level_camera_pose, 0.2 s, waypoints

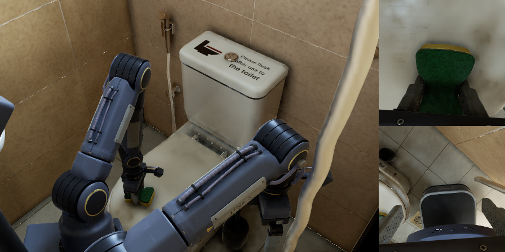R 138 699 412, 0 100 0, 7 0 -100, 110. L -199 1178 798, 1 100 -1, -24 -1 -97, 45. Camera 1662, -1 72 69, 100 2 0
R535675353500600500507500400110 L450795450501600499476499403045

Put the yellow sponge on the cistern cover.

L446795461500600500476500403043
